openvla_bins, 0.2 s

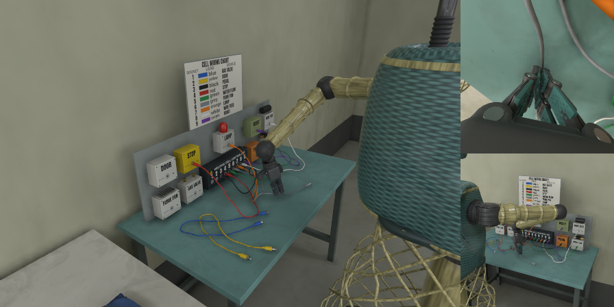R 232 178 1426, 33 84 43, -23 -37 90, 4. Base. Camera 775, -3 -92 -40

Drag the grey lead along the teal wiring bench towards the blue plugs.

128 134 131 128 128 128 0 128 128 128
